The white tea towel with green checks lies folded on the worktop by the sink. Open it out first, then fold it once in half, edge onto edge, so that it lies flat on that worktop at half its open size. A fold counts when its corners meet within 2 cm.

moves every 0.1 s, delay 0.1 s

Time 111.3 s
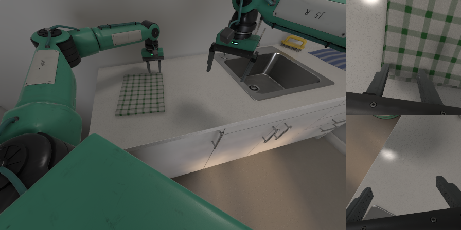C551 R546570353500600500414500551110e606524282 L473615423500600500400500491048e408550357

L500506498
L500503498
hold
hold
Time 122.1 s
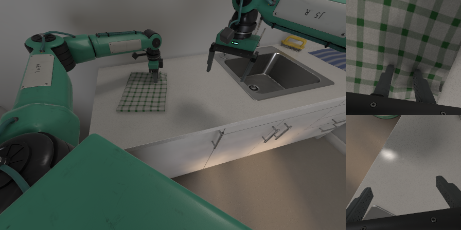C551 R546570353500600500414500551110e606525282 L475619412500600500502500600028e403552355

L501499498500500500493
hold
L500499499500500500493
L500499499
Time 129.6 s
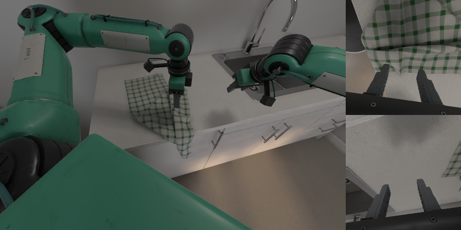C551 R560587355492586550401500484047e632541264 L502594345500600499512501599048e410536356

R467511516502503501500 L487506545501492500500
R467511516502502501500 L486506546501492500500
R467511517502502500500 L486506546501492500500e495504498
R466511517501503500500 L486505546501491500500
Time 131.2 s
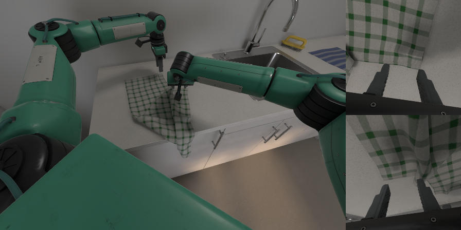C551 R508607384500583556400500499047e583551298 L481605418501600500469501595048e411545357

hold
hold
hold
L501499497
hold
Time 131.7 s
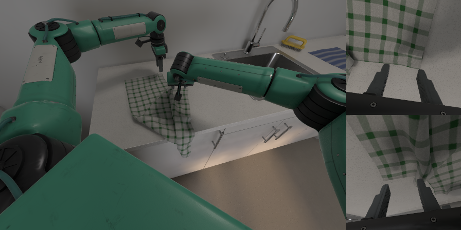C551 R508607384500583556400500499047e583551298 L482604418501600500469500595048e410545357

hold
hold
R502503505 L501506498500499500500
R504509512500500501497 L501514498500497500496
R507515519 L500522498500496501500
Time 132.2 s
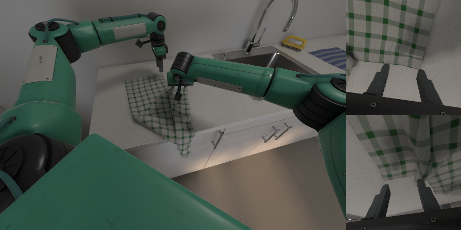C551 R509607385499583556400500499047e583551298 L482606418501600500469500595048e410545357

R509517522 L500526498500496501500
R507515516 L500522498500497500500e505506503
R503512507 L500515498500498500500
R501507501 L501508498
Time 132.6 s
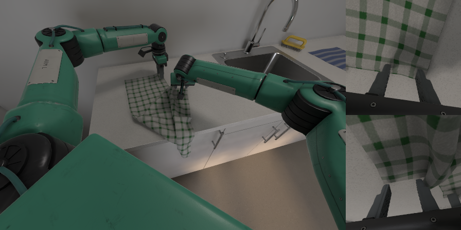C551 R511614393499583556400499499044e579557299 L482615417500600500464500593044e411549357

R501505499 L500506498
L500502499
R501501499500500500497 L500500499500500500497
hold
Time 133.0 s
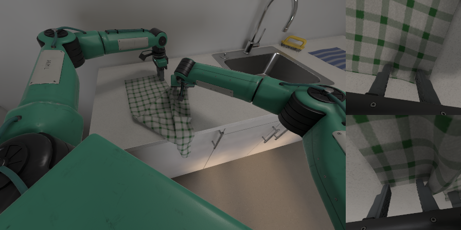C551 R512617394499583556400499499044e579559299 L482619417500600500462500593044e411550358

hold
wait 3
R500501499500500499493 L500499499500500500493
hold
hold
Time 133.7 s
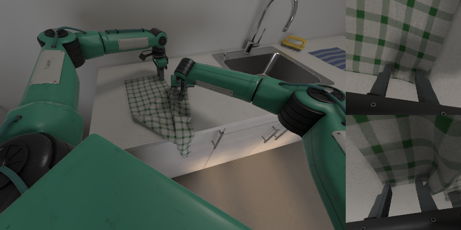C551 R512617395499583556400500498040e578558300 L482619417500600499462500593041e411550358

R501501498499500500493 L500499499500500500504
hold
R501501498500501500493 L500499499500500500493
hold
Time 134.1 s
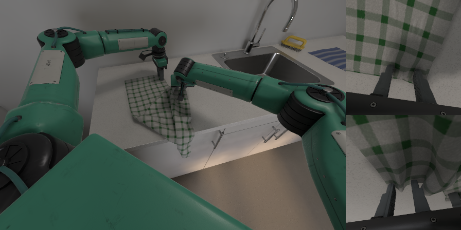C551 R512617394499583556400500498027e578558300 L482619417500600499462501593035e411550358

R501501499500500500493
L501499498501500500493
R500501498500500500495
L500499499500500500493
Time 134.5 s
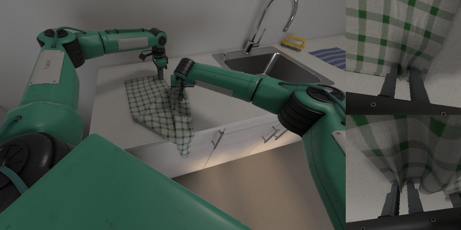C551 R512617395500583556400500499014e578558300 L482619417500600500462500593021e411550358

R501501498499500500497
L500500499500500500495
R500501499500500500497
L501499499500500500497
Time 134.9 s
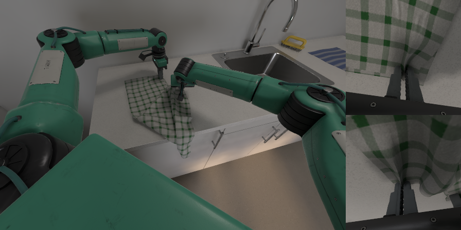C551 R512617394500583556400500499003e578558300 L482619417500600500462500593008e411550358

hold
R500501498500500500504 L500499499500500500497
hold
hold
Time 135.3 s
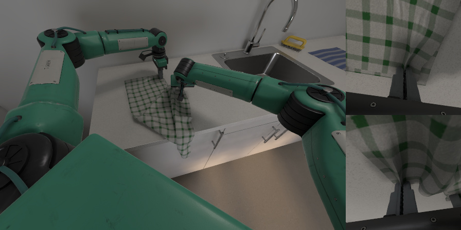C551 R512617394500583556400500499003e578558300 L482619417500600499462501593003e411550358

L500499499500500500504
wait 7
R503491495499500500500 L498489493500498498500
R506479491 L495478488500495496500
R508466486499500500500 L492466482499493493500
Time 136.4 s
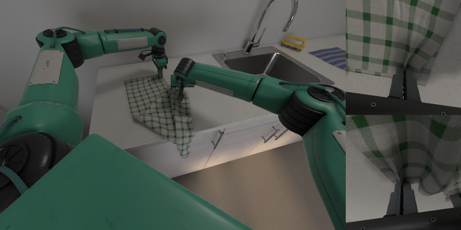C551 R512616394500583556400500499003e579557299 L481618416501600499461501592003e409549357

R509458483498500500500 L491459477499492492500
R511456483 L489456476499491491500e472491484
R511456483499500500500 L489456477498491491500
R511457483498500499500 L489456478498491491500
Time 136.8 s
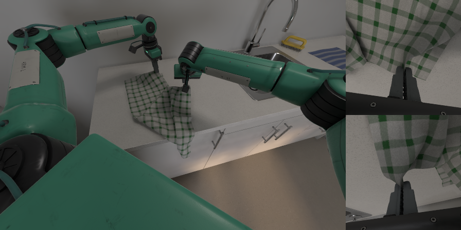C551 R515602388499584554400500499003e587547297 L478604409511599500452506588003e397546350

R511457484 L490457478498491491500
R510456484499500500500 L490457477498491491500
R511456483499500500500 L490456477498491491500
R511456483498500500500 L489456477498491491500
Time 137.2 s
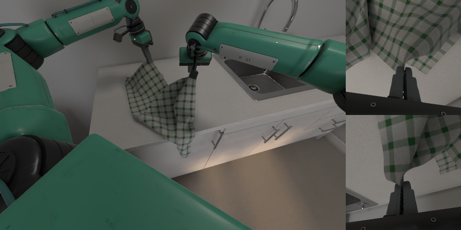C551 R521580381500585553400501499003e593536293 L472582398527596500441517579003e385545342

R511456483 L489456477498491491500e482497483
R512458482498500500500 L489457477499491491500
R513458481 L489457476499491491500
R514458480499501500500 L487459474498491490500
